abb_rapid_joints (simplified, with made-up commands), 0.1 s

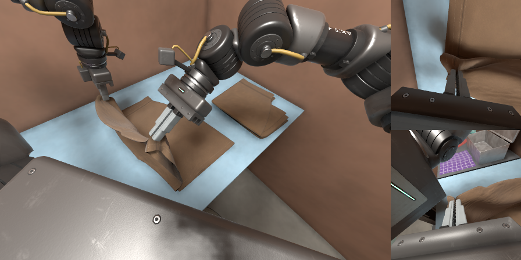R joints 100 1 -80 104 -43 42 -106, 261 154 1092, -69 45 -56, 55 83 0, 3. L joints 144 47 -145 119 -80 24 111, 404 455 1004, -13 21 -97, -54 -83 -10, 4. Torso joints 663. Base. Head 17 54. Camera 119 22 1349, 56 17 -81, 30 -96 0
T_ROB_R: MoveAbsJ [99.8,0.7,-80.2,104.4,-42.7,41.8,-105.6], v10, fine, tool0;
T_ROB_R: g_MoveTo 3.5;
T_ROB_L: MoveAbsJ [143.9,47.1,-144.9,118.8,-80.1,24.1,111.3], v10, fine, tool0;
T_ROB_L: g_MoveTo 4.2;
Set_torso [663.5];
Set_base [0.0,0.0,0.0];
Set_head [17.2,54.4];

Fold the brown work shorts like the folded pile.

T_ROB_R: MoveAbsJ [97.2,2.9,-82.7,103.9,-42.2,42.6,-109.8], v200, fine, tool0;
T_ROB_R: g_MoveTo 1.4;
T_ROB_L: MoveAbsJ [139.6,43.9,-144.3,116.6,-79.3,23.8,112.6], v200, fine, tool0;
T_ROB_L: g_MoveTo 2.1;
Set_head [17.3,54.3];
